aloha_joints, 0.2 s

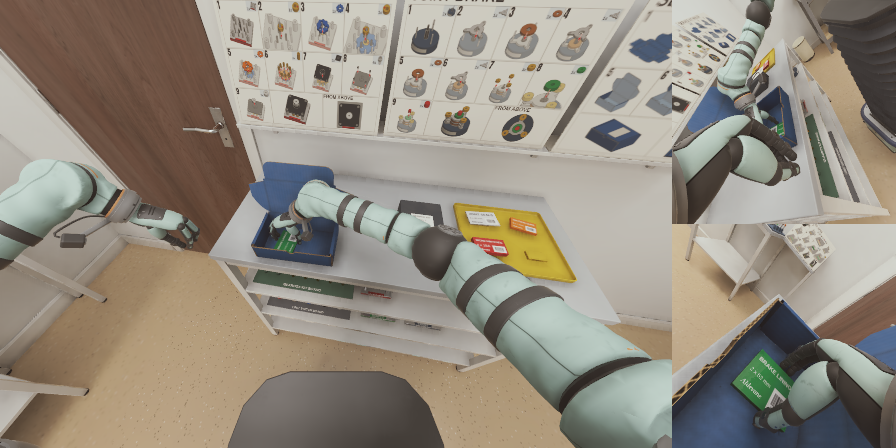R joints 72 5 -62 52 91 -59 -8, 515 146 15, 0 0 -100, 25 97 0, 58, tips 13 3 105, 17 74 105, 4 74 105. L joints 23 77 -13 104 136 -89 -29, 410 340 137, 0 0 -100, -22 98 0, 2, tips 13 -32 104, 18 -47 106, 3 -47 105. Torso joints 285. Base. Head 0 45. Camera 117 2 550, 65 0 -76, 0 -100 0
[0.407, 1.343, -0.232, 1.819, 2.372, -1.560, -0.513, 0.02, 0.013, -0.032, 0.104, 0.018, -0.047, 0.106, 0.003, -0.047, 0.105, 1.249, 0.091, -1.076, 0.912, 1.591, -1.034, -0.148, 0.72, 0.013, 0.003, 0.105, 0.017, 0.074, 0.105, 0.004, 0.074, 0.105, 0.285, 0.000, 0.000, 0.000, 0.001, 0.780]

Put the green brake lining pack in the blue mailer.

[0.408, 1.343, -0.233, 1.818, 2.372, -1.561, -0.513, 0.03, 0.013, -0.032, 0.105, 0.018, -0.047, 0.106, 0.003, -0.047, 0.105, 1.250, 0.089, -1.076, 0.907, 1.592, -1.035, -0.150, 0.87, 0.013, -0.002, 0.105, 0.017, 0.080, 0.105, 0.004, 0.083, 0.105, 0.285, 0.000, 0.000, 0.000, 0.001, 0.780]
